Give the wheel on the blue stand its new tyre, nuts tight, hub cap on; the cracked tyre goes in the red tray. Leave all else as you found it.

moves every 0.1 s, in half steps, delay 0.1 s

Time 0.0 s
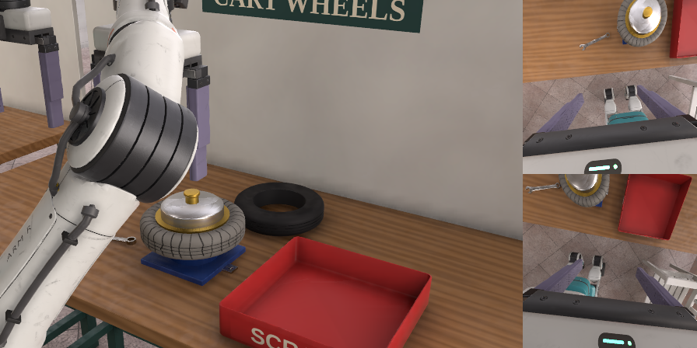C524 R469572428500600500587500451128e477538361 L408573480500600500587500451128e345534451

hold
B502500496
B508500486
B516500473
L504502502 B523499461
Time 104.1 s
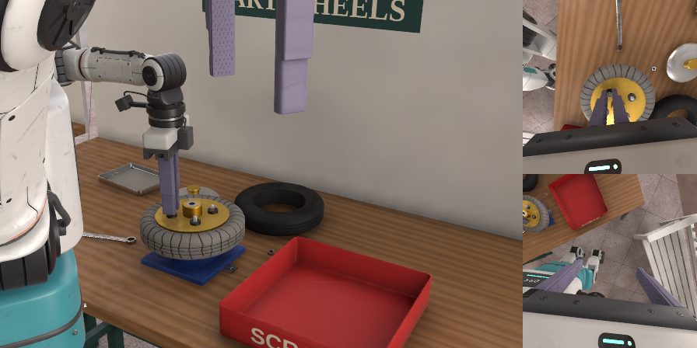C524 R501533379500600500544500410128e472502320 L461626504500600500518500598012e400564547

L500500498500452500500
L500500498500410500500
L500500498500392498500e498492500
L500500500500388498500
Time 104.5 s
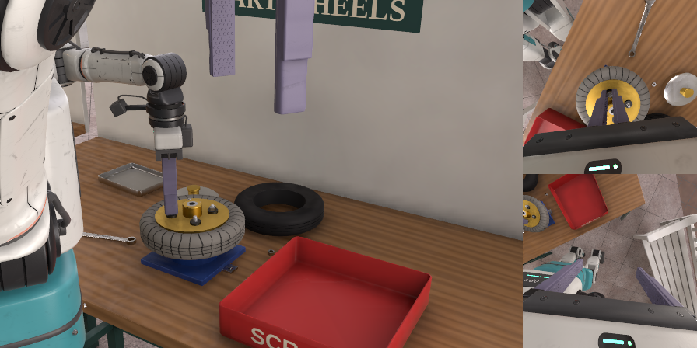C524 R501533379500600500544500410128e472502320 L461626504500600500462500592012e400564547

L500500500500390500500
L500500500500390500500
L500500500500388500500
L500500500500388500500
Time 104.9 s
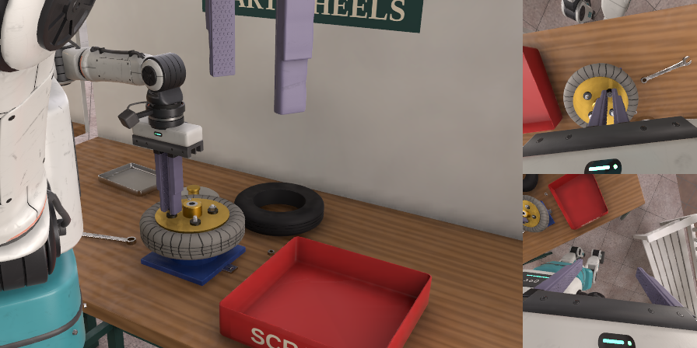C524 R501533379500600500544500410128e472502320 L461626504500600500405500532012e400564547

L500500500500388500500e496494502
L498500500500388500500
L498500500500390500500
L498500500500390500500
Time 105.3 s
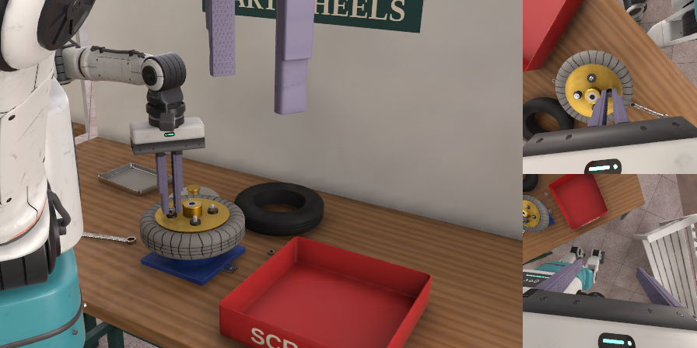C524 R501533379500600500544500410128e472501320 L461626504500600500414500450012e400564547

L498500500500388500500
L498500500500388500500e500498500
L498500500500388500500
L498500500500388500500
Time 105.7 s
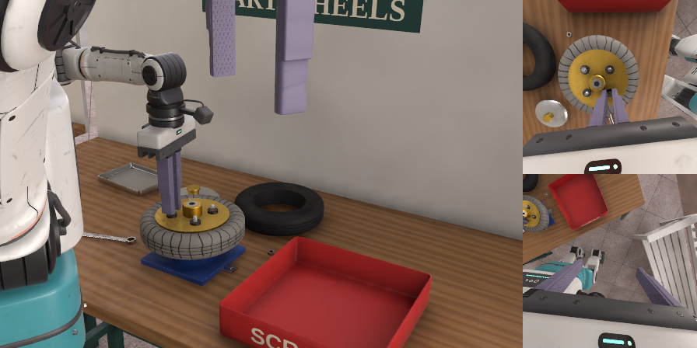C524 R501533379500600500544500410128e472502320 L461626504500600500481500402012e400564547

L498500498500390500500
L498500498500390500500e496494502
L498498498500388500500
L498498498500388500500
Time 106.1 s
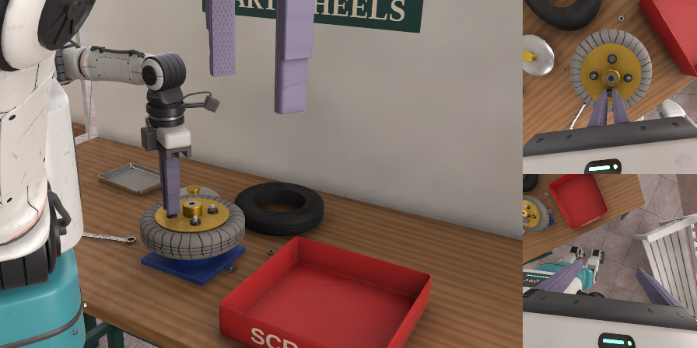C524 R501533379500600500544500410128e472502320 L461626504500600501562500422012e400563547

L498494498498390500500
L498492498498398500500
L500492498500436500500
L500496500500478500500
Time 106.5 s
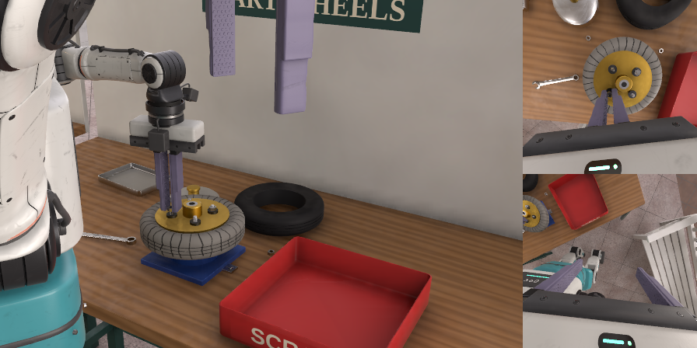C524 R501533379500600500544500410128e472502320 L461625504500600500598500479012e400564547

hold
hold
L500488500
L498476504500506500500
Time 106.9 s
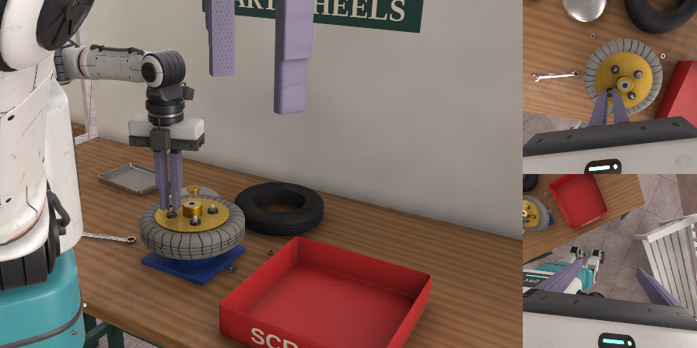C524 R501533379500600500544500410128e472502320 L461623504500600500598500481012e400563547

L489466523500542500500e478482502
L479462549500578500500
L469478568500592500500
L464502578500596502500
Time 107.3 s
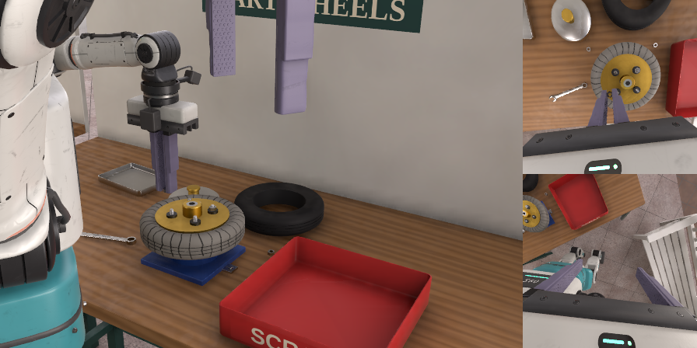C524 R501533379500600500544500410128e472501319 L457617514501600500578499437012e390561547

L464524578502598502500
L468542574502600500500
L471562566502602500500
L476582555502608500500
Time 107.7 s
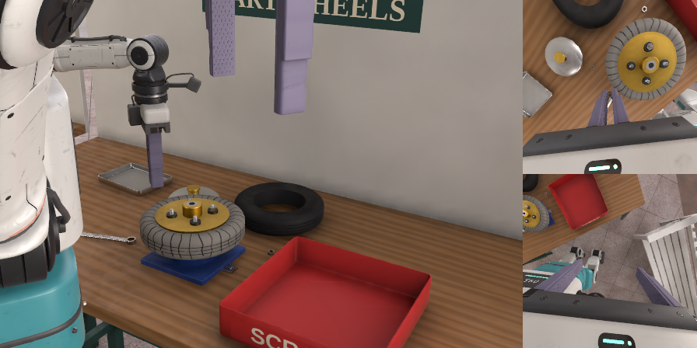C524 R501533379500600500544500410128e472501319 L449626530500600499513499401012e376563545

L482594540502612500500
L490594523500608500500
L495582511500588498500
L498560502502548498500
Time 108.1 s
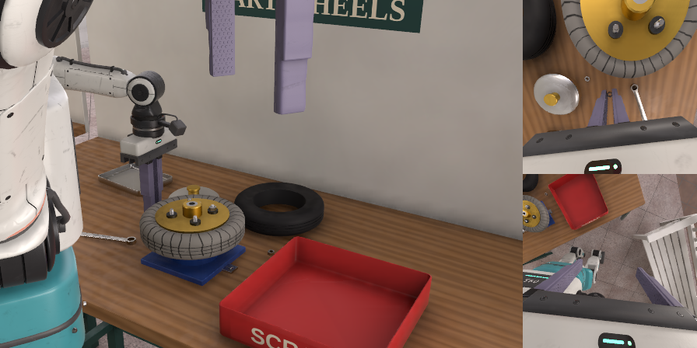C524 R501533379500600500544500410128e472501319 L446646536500600499440499420012e373566545

L500540498
L502526498
L500516500500500500510
hold
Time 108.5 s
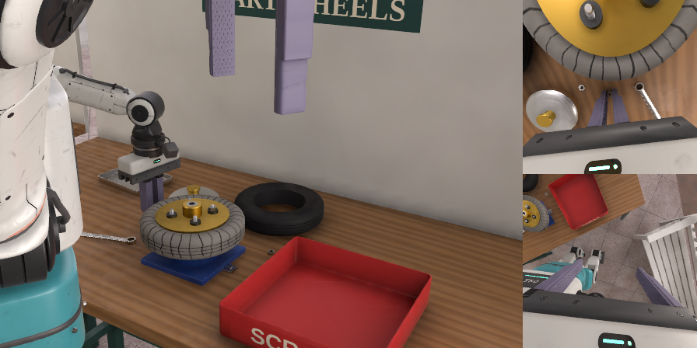C524 R501533379500600500544500410128e472501319 L446653536500600500435500424012e374567545

hold
hold
hold
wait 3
L500478500
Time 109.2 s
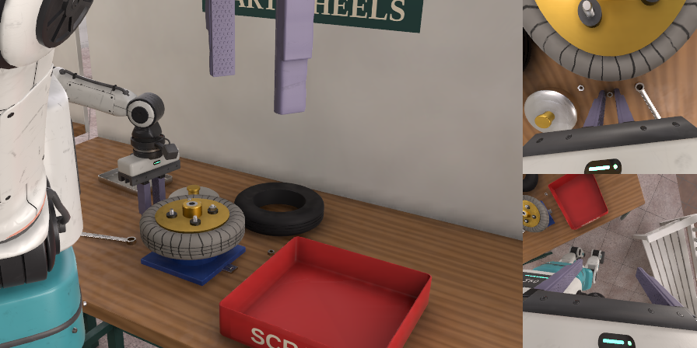C524 R501533379500600500544500410128e472501319 L446653536500600500435500424022e374567545

L502454500500506500496
L504432498500542500500
L509416493500582500500
L520408484500602500500
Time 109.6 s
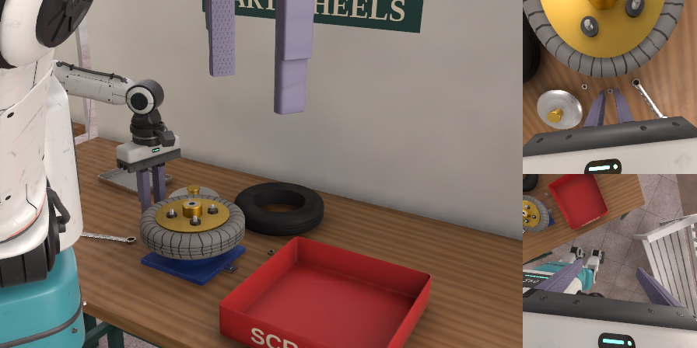C524 R501533379500600500544500410128e472501319 L447641535500600500419501441022e373565545

Re500502500 L533408472500610502500e539484510
L546416463500614502500
L557428453500614502500
L566446444498614500500
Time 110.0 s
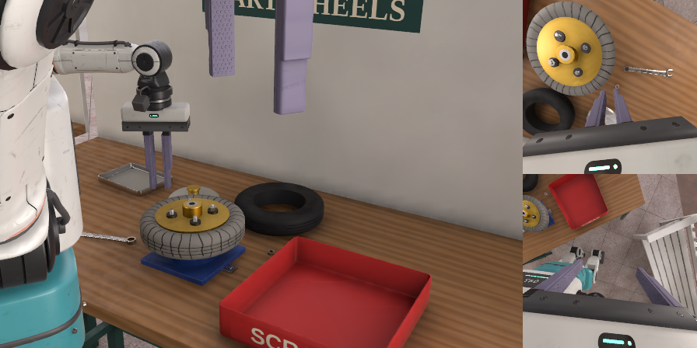C524 R501533379500600500544500410128e472501319 L455621529500600501402500521018e385562547

Re500502500 L576462439498614500500e599488499
L580482437500614500500e606488490
L578498437500610500500e599498485
L565520449500598498500e577508483
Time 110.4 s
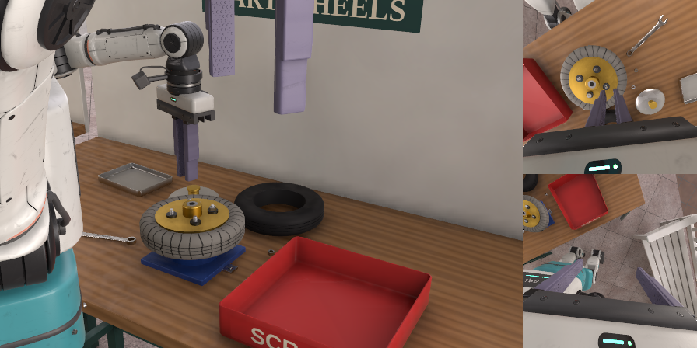C524 R501533379500600500544500410128e472502320 L472614515499600500454500589018e408560546

L546536463500580498500e551512484
L522536481500546498500
L508528495500516498500
L500534500
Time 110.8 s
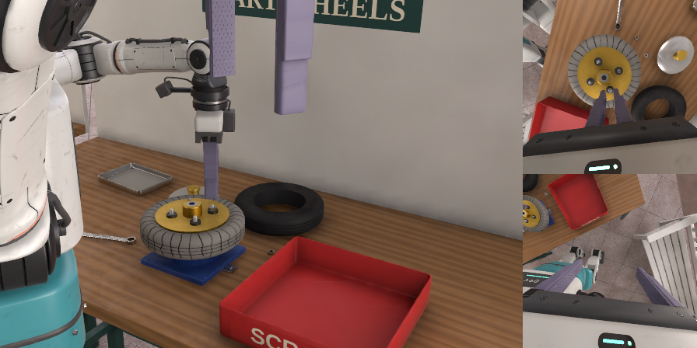C524 R501533379500600500544500410128e472502320 L481621509500600500501500600018e415563544

L500538500500500500482
L500526500
hold
hold
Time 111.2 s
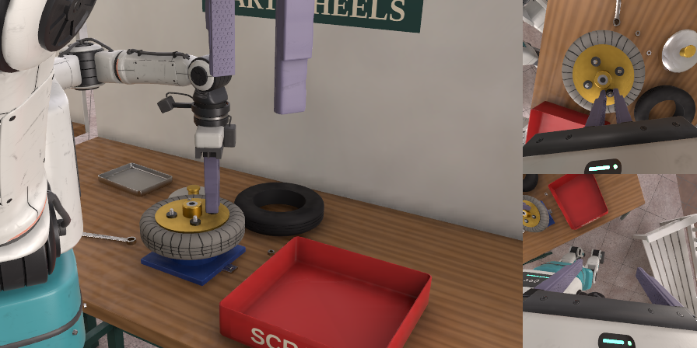C524 R501533379500600500544500410128e472502320 L481627509500600501502499600013e415565544

hold
hold
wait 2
L498498500498452500500
L498498500498406498500
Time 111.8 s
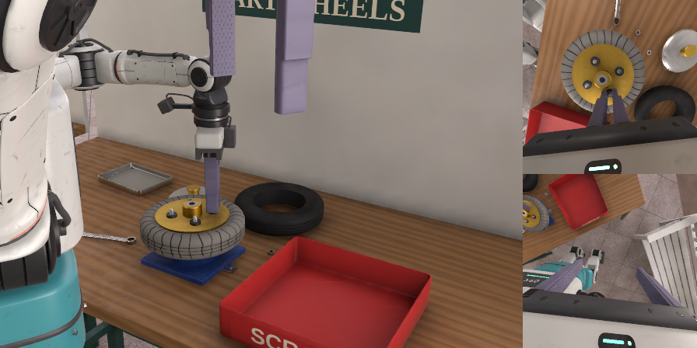C524 R501533379500600500544500410128e472502320 L481627509500600500487500599012e415565544

L498498498500392500500
L498498498500390500500e500498500
L500498498500390500500
L500498498500390500500
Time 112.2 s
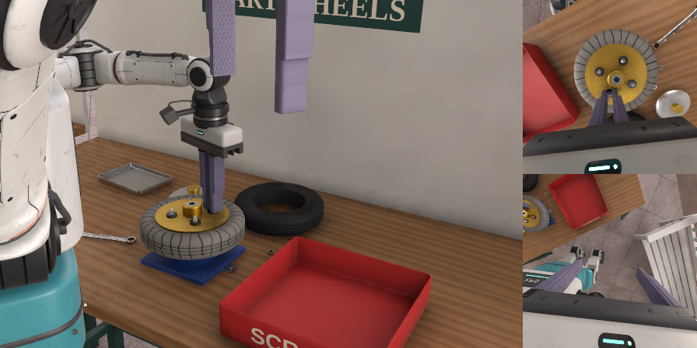C524 R501533379500600500544500410128e472501320 L481627509500600500418500557012e414566544

L500498498500390500500
L500498498500390500500e502496500
L500498498500390500500
L500498498498390500500
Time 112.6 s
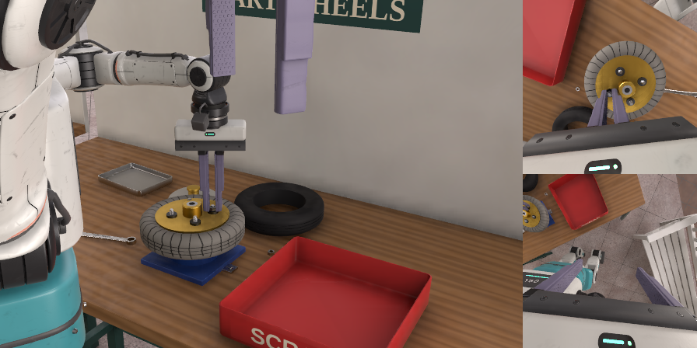C524 R501533379500600500544500410128e472501319 L481627509500600500403500477012e414566544

L500498498498390500500
L500498498500390500500e502496500
L502498498500390500500
L502498498500390500500
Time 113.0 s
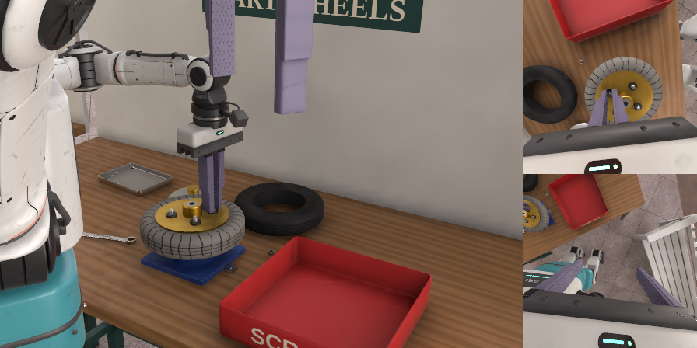C524 R501533379500600500544500410128e472502320 L481627509500600500453500412012e415566544

L502498498500390500500
L502498500500390500500
L502498500500390498500e500494500
L502498500500392498500
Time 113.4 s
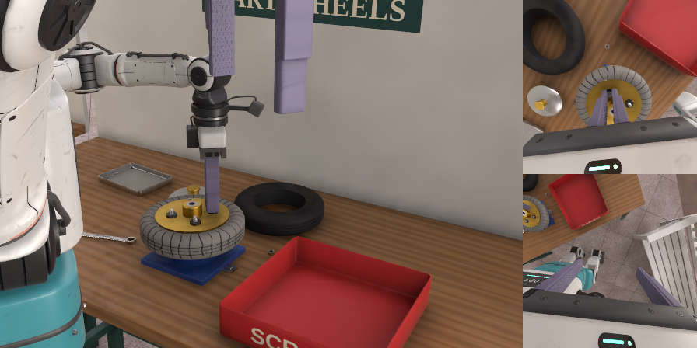C524 R501533379500600500544500410128e472502320 L481627509500600500534500406012e415566544

L502498500500392498500
L502498500500390500500
L502498500500390500500
L500498500500390498500e498498500
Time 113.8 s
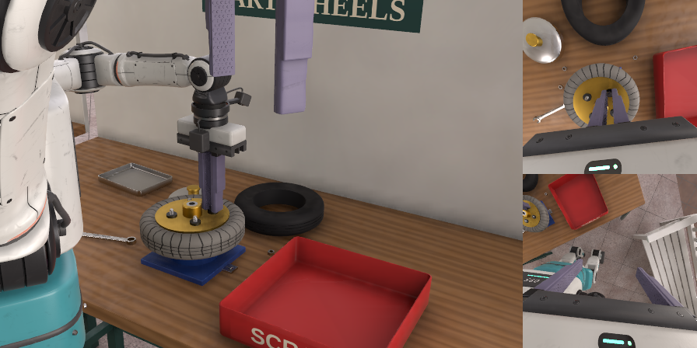C524 R501533379500600500544500410128e472502320 L481627509499600500593500462012e415567544

L500498500500390498500
L500498500500398500510
L500498500500438500506
L500498500500480500500
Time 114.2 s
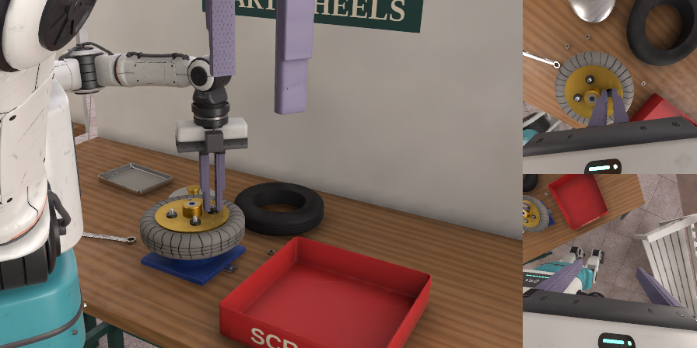C524 R501533379500600500544500410128e472502320 L481627509500600500595500530012e415567544

hold
L498498500500506500500
L500482498500542500500
L500468498500582500500e504484500
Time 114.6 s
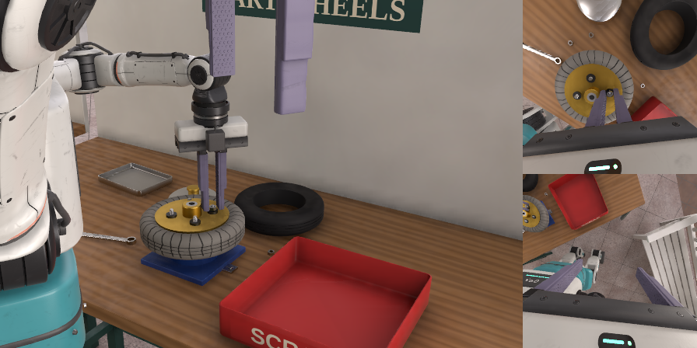C524 R501533379500600500544500410128e472502320 L481625509500600500598500518018e415567544

L500476498500604500500e504482500
L500492500500614500500
L500500500500616500500
L500500500500616500500
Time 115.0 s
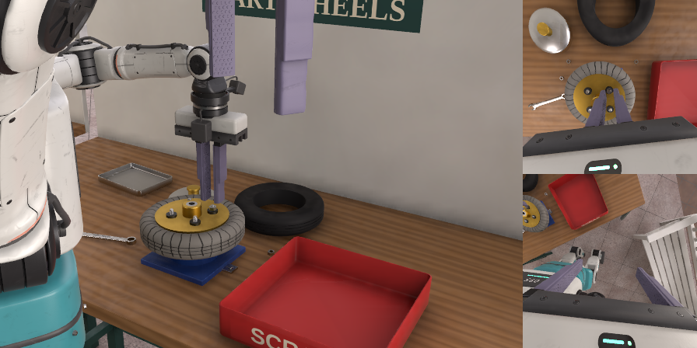C524 R501533379500600500544500410128e472502320 L481622509500600500579500439018e415565544

L500500500500616500500
L500500500500616500500e500496500
L500500500500616500500
L500500502500618500500
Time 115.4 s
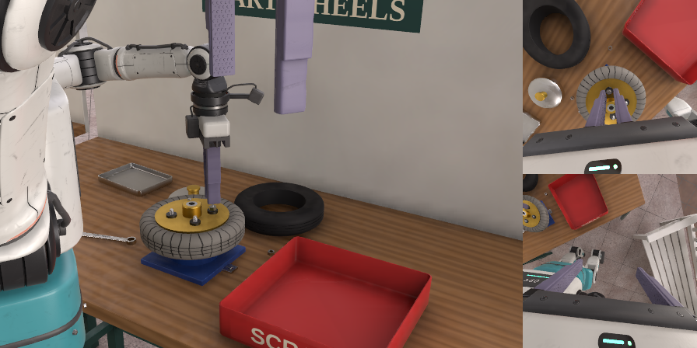C524 R501533379500600500544500410128e472501320 L481622509500600500502500400018e415565544

L500502502502618500500
L500500500502616500500e502494500
L500500500500616500500
L500500500500616500500
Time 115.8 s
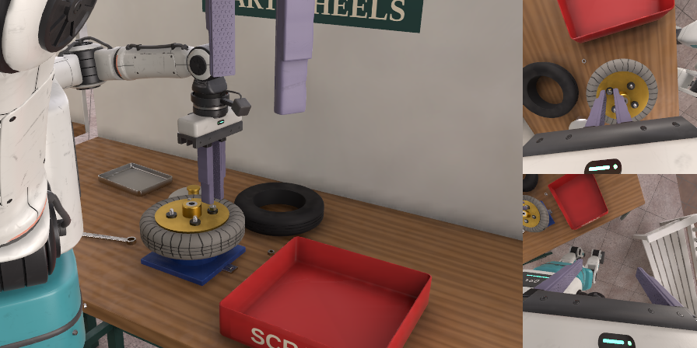C524 R501533379500600500544500410128e472502320 L481622509500600500423500436018e415564544

L500500500500616500500
L500500500500616500500
L500500500500616500500e500496500
L500500500500616500500
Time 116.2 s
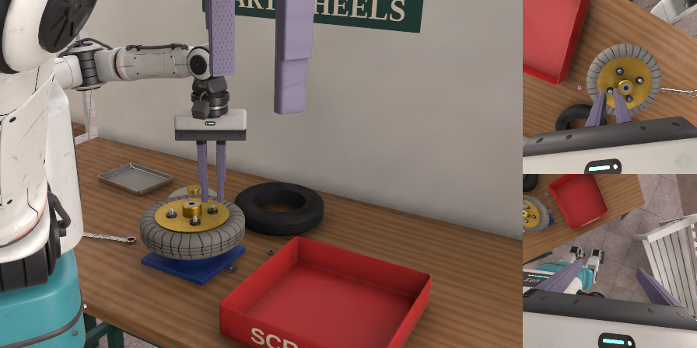C524 R501533379500600500544500410128e472502320 L481622509500600500402500520018e415565544

L498500500500616500500
L498500500500618500500
L500500502500618500500e500496500
L500502502500614500500
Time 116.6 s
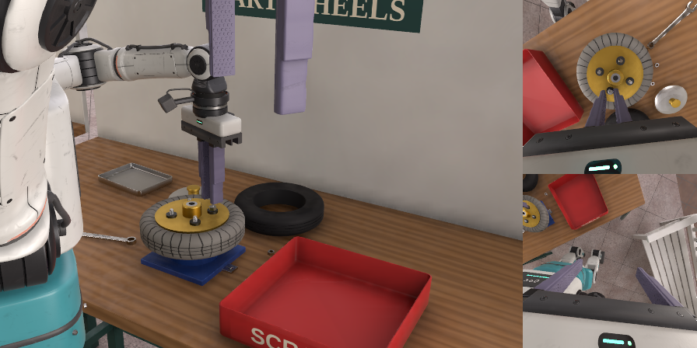C524 R501533379500600500544500410128e472502320 L481622509500600500455500589018e415565544

L500518500500608500500
L500532500500596500482
L500526500500558500500
L500508500500520500500
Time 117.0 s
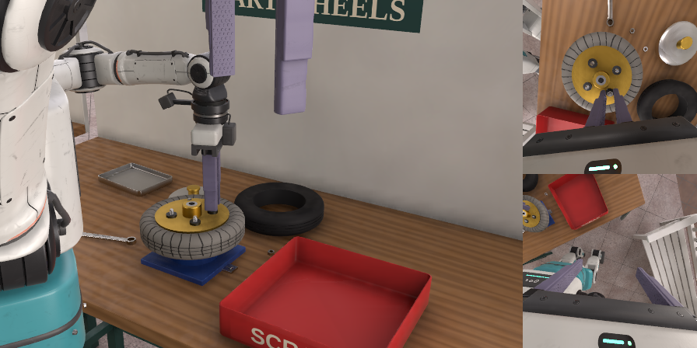C524 R501533379500600500544500410128e472502320 L481627509500600500519500598018e415567544

hold
hold
hold
L500500498500492500500
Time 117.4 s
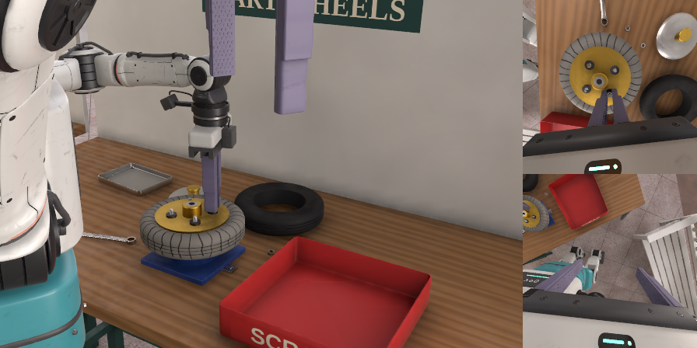C524 R501533379500600500544500410128e472502320 L481627509500600500521500598012e415567544

L500500498500452498500
L500500498500408498500e500494500
L500500500500390500500
L500500500498388500500
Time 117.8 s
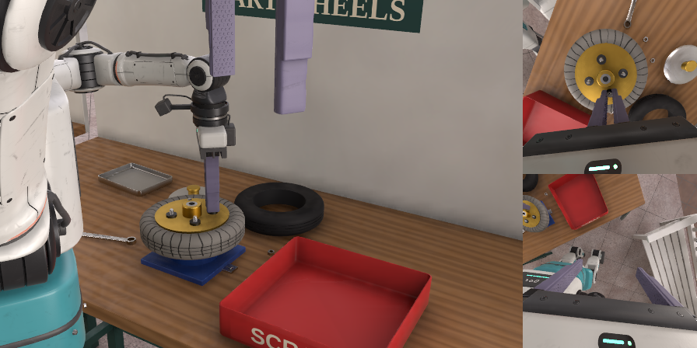C524 R501533379500600500544500410128e472502320 L481627509500600501464500593012e415566544

L500500500498386500500
L500500500500386500500
L500500500500386500500e500498500
L500500500500386500500
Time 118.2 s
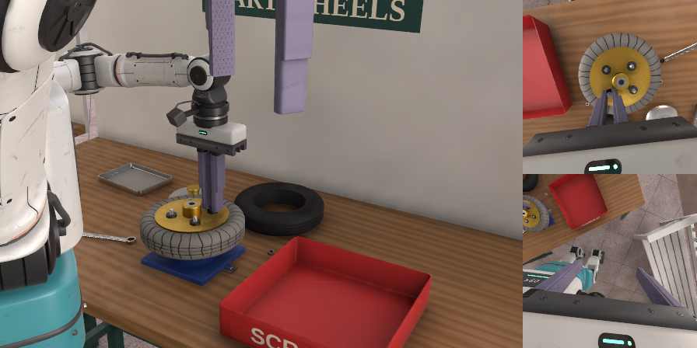C524 R501533379500600500544500410128e472502320 L481627509500600500405500532012e415567544

L500500500500386500500
L500500500500386500500
L500500500500386500500e500500500
L500500500500386500500
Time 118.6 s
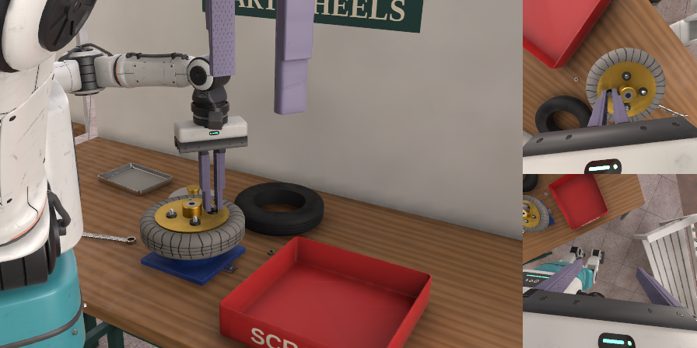C524 R501533379500600500544500410128e472502320 L481627509500600500415500448012e415568544

L500500500500386500500
L500500500500388500500e502496500
L500500500500388500500
L500500500500386500500
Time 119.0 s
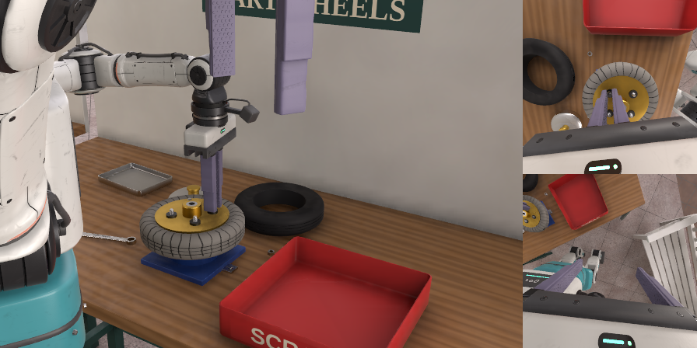C524 R501533379500600500544500410128e472502320 L481627509500600500485500401012e415567544

L500500500500386500500
L500500498500386500500
L500500498500386500500e500498500
L500500498500386500500
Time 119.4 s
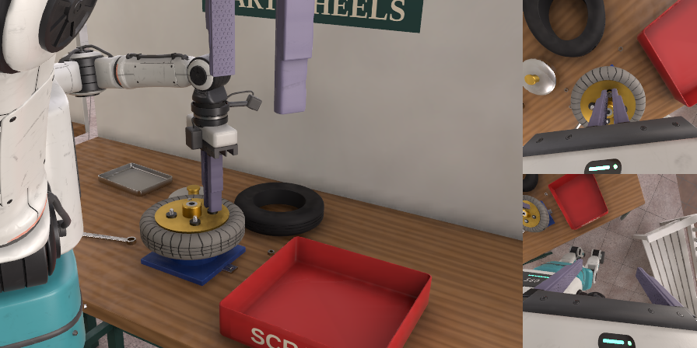C524 R501533379500600500544500410128e472502320 L481627509500600500566500425012e415568544

L500500498500386500500
L500500498500386500500
L500500498500386500500
L500500498500394498500e500498500
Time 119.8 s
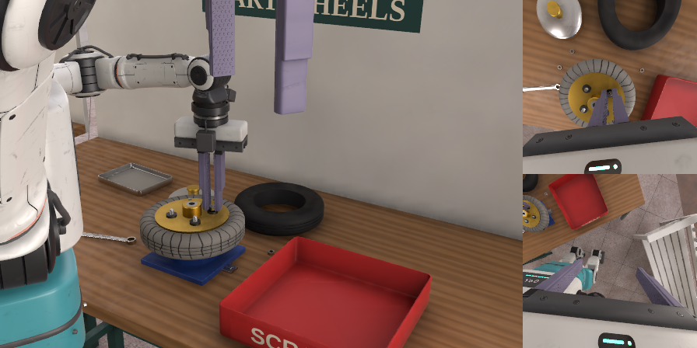C524 R501533379500600500544500410128e472501320 L481626509500600501600500503012e415569543

L500500498500436498500
L500500498498478500500
hold
hold
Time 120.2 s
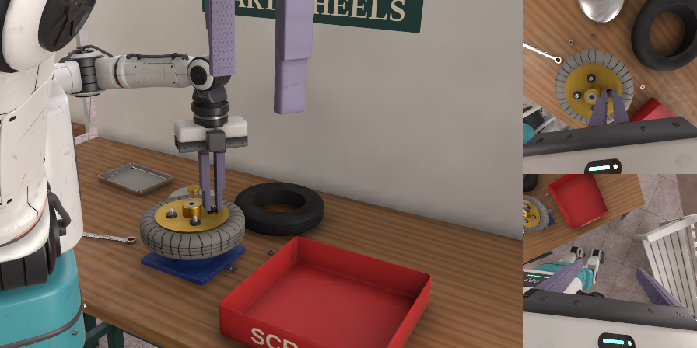C524 R501533379500600500544500410128e472502320 L481626509500600500595500532012e415569543

L500500498500502500510
L500500498500502500506
hold
hold
L500496500498506500500
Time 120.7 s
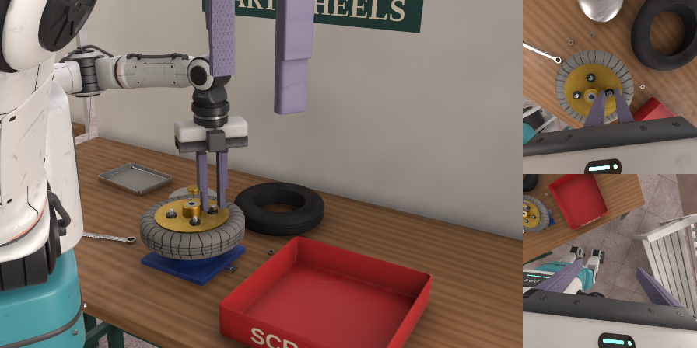C524 R501533379500600500544500410128e472502320 L481626509500600501595500531022e415569543

L500482498498542500500
L500468498500582500500
L500476498502604500500
L498490500500612500500e502488500
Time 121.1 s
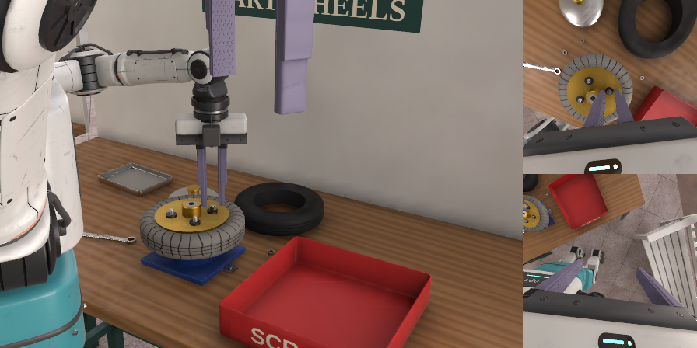C524 R501533379500600500544500410128e472502320 L481622508500600500599500489019e416567543

L500500502500616500500
L500500502500616500500
L500500500500616500500
L500500500500616500500
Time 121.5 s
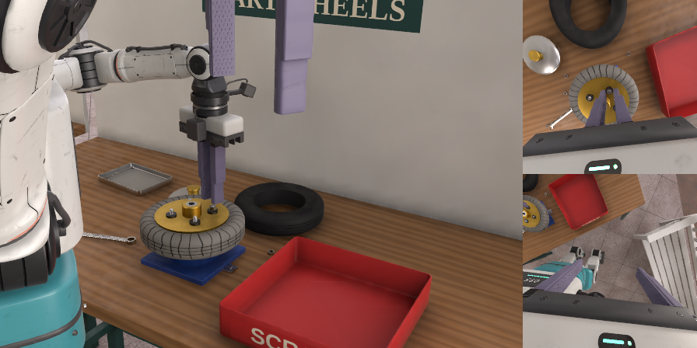C524 R501533379500600500544500410128e472502320 L481622509500600500554500416018e415567544

L500500500500616500500
L500500500500616500500e500496500
L500502500502616500500
L500500502502618500500
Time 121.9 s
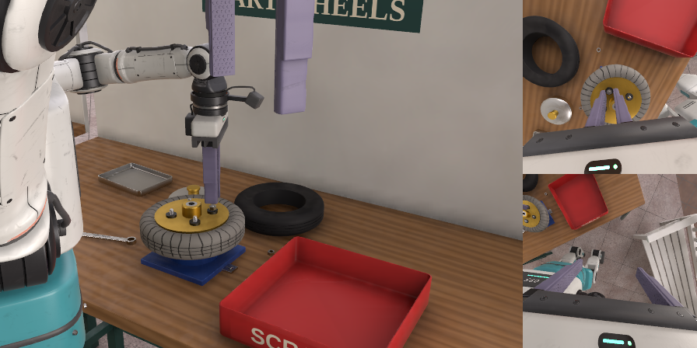C524 R501533379500600500544500410128e472501320 L481622509500600500469500405018e415566544

L500500500500618500500
L500500500500616500500e500496500
L500500500500616500500
L500500500500616500500
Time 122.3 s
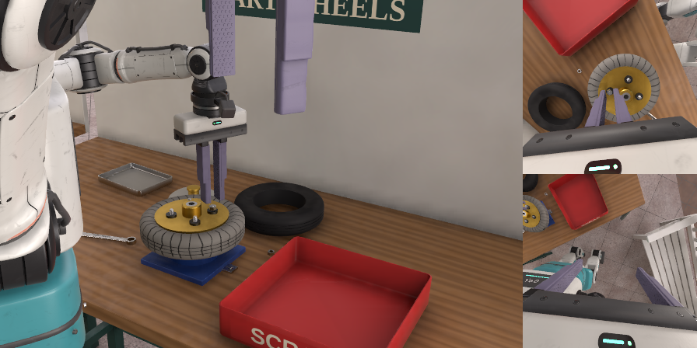C524 R501533379500600500544500410128e472501320 L481622509500600500406500465018e415566544

L500500500500616500500
L500500500500616500500e496494502
L500500500500616500500
L500500502500616500500
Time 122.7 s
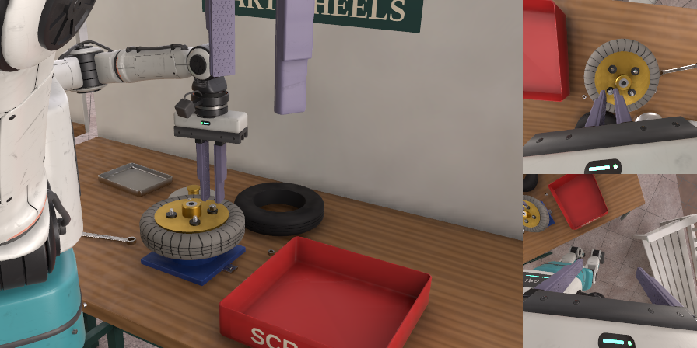C524 R501533379500600500544500410128e472502320 L481622509500600500414500551018e415566544

L500500500500618500500
L500502500500616500500
L500518500500610500500e498504500
L500530500500596500482e492506503
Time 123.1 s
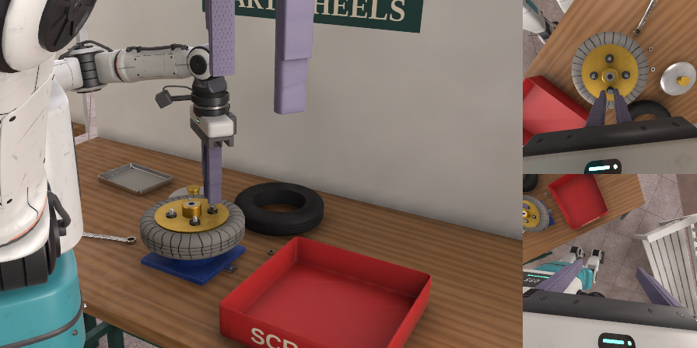C524 R501533379500600500544500410128e472502320 L481622509500600500485500599018e415567544

L500522500500558500500
L500508500
hold
hold
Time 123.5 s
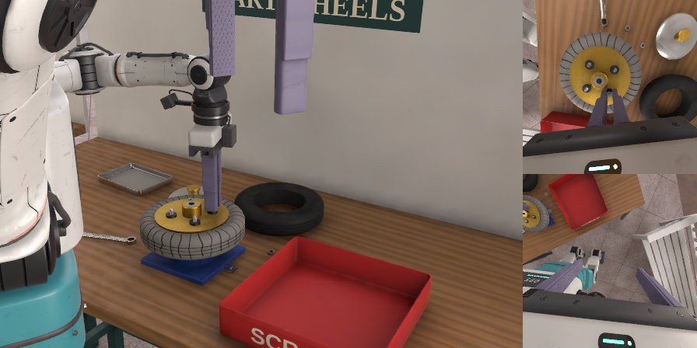C524 R501533379500600500544500410128e472502320 L481626509500600501521500598012e415567544

hold
L500500498498492500500
L500500498500452500500
L500500498500408500500
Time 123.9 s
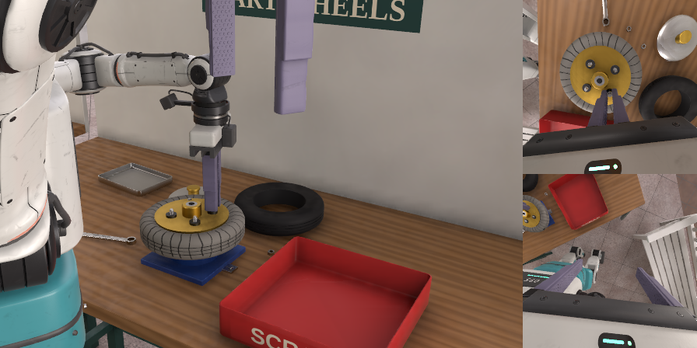C524 R501533379500600500544500410128e472502320 L481626509500600500505500600012e415568544

L500500498500390500500
L500500498500386498500e498500500
L500500498500386498500
L500500498500386500500
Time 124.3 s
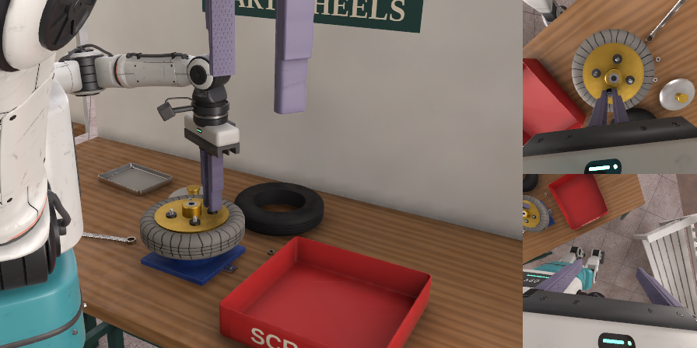C524 R501533379500600500544500410128e472501320 L481626509500600501428500569012e415568544

L500500498498386500500
L500500498498386500500e500500500
L500500498500386500500
L500500498500386500500
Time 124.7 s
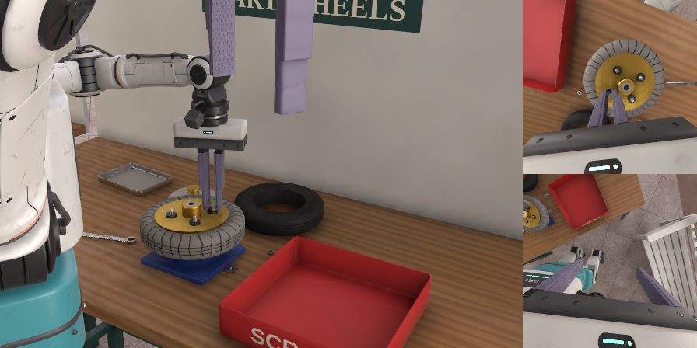C524 R501533379500600500544500410128e472502320 L481626509500600500401500489012e415569543

L500500498498386500500e500500500
L500500498498386500500
L500500498500386500500
L500500498500386500500
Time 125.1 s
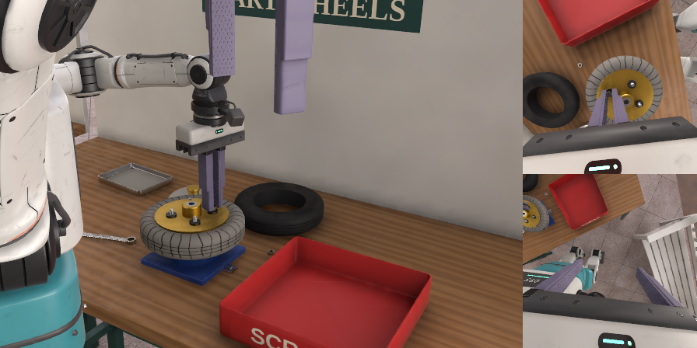C524 R501533379500600500544500410128e472502320 L481626509500600500445500417012e415569543

L500500498500386500500e500500500
L500500498500386500500
L500500498500386498500
L500500498500388500500
